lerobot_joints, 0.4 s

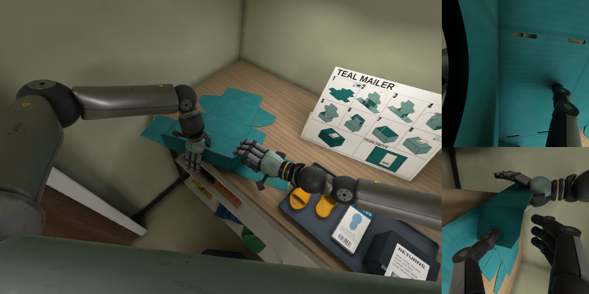R joints 51 59 -95 119 7 -6 50, 488 -38 924, 49 80 -34, 11 33 94, 55, tips 0 -37 145, 23 36 147, 0 36 146, -23 36 146. L joints 80 31 -100 95 -70 -18 -45, 542 131 836, 16 -2 -99, 94 -30 16, 126, tips 0 76 145, 23 -74 146, 0 -74 147, -23 -74 147. Torso joints 764. Base. Head 6 54. Camera 123 6 1481, 58 6 -81, 10 -99 0
{"right_j1.pos": 51.1, "right_j2.pos": 59.3, "right_j3.pos": -95.5, "right_j4.pos": 119.3, "right_j5.pos": 7.4, "right_j6.pos": -6.2, "right_j7.pos": 50.2, "right_grip.pos": 44, "right_thumb_x.pos": 0.0, "right_thumb_y.pos": -37.4, "right_thumb_z.pos": 144.9, "right_index_x.pos": 23.0, "right_index_y.pos": 35.6, "right_index_z.pos": 146.6, "right_middle_x.pos": 0.0, "right_middle_y.pos": 35.8, "right_middle_z.pos": 146.4, "right_ring_x.pos": -23.0, "right_ring_y.pos": 35.9, "right_ring_z.pos": 146.4, "left_j1.pos": 79.7, "left_j2.pos": 30.5, "left_j3.pos": -100.2, "left_j4.pos": 95.0, "left_j5.pos": -70.0, "left_j6.pos": -17.8, "left_j7.pos": -45.0, "left_grip.pos": 100, "left_thumb_x.pos": 0.0, "left_thumb_y.pos": 75.8, "left_thumb_z.pos": 144.8, "left_index_x.pos": 23.0, "left_index_y.pos": -74.4, "left_index_z.pos": 146.4, "left_middle_x.pos": 0.0, "left_middle_y.pos": -73.9, "left_middle_z.pos": 146.7, "left_ring_x.pos": -23.0, "left_ring_y.pos": -74.3, "left_ring_z.pos": 146.7, "t1.pos": 764.1, "forward.pos": 0.0, "left.pos": 0.0, "turn_left.pos": 0.0, "pan.pos": 5.8, "tilt.pos": 54.5}

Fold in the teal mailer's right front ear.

{"right_j1.pos": 58.9, "right_j2.pos": 48.9, "right_j3.pos": -95.6, "right_j4.pos": 107.4, "right_j5.pos": -2.7, "right_j6.pos": 4.7, "right_j7.pos": 53.7, "right_grip.pos": 45, "right_thumb_x.pos": 0.0, "right_thumb_y.pos": -37.5, "right_thumb_z.pos": 144.4, "right_index_x.pos": 23.0, "right_index_y.pos": 35.9, "right_index_z.pos": 147.0, "right_middle_x.pos": 0.0, "right_middle_y.pos": 35.6, "right_middle_z.pos": 146.6, "right_ring_x.pos": -23.0, "right_ring_y.pos": 35.6, "right_ring_z.pos": 146.5, "left_j1.pos": 78.9, "left_j2.pos": 30.2, "left_j3.pos": -100.8, "left_j4.pos": 94.4, "left_j5.pos": -69.2, "left_j6.pos": -18.4, "left_j7.pos": -45.4, "left_grip.pos": 100, "left_thumb_x.pos": 0.0, "left_thumb_y.pos": 74.2, "left_thumb_z.pos": 145.5, "left_index_x.pos": 23.0, "left_index_y.pos": -74.5, "left_index_z.pos": 146.3, "left_middle_x.pos": 0.0, "left_middle_y.pos": -74.4, "left_middle_z.pos": 146.3, "left_ring_x.pos": -23.0, "left_ring_y.pos": -74.2, "left_ring_z.pos": 146.7, "t1.pos": 763.3, "forward.pos": 0.1, "left.pos": -0.1, "turn_left.pos": 0.0, "pan.pos": 5.6, "tilt.pos": 54.4}
